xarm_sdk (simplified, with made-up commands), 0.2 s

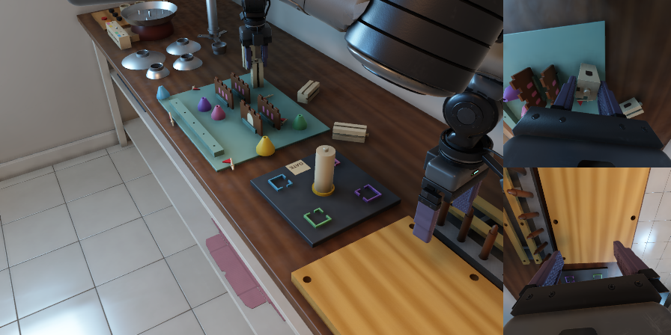R 440 -340 221, 0 0 -100, -89 -46 0, 94. L 295 572 92, 0 0 -100, 100 4 0, 42. Base. Camera 67 -816 748, 11 78 -61, 98 -17 -4
right.set_servo_cartesian([439.9, -340.2, 220.6, 179.9, 0.0, -62.8])
right.set_gripper_position(850)
left.set_servo_cartesian([295.4, 571.9, 91.6, 179.8, 0.2, 92.4])
left.set_gripper_position(379)
base.move(0.0, 0.0, 0.0)

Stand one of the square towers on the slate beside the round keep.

right.set_servo_cartesian([440.0, -340.3, 220.9, 179.9, 0.0, -62.8])
left.set_servo_cartesian([295.6, 571.9, 91.7, 179.8, 0.2, 92.3])
left.set_gripper_position(267)
base.move(-0.1, 0.0, 0.0)
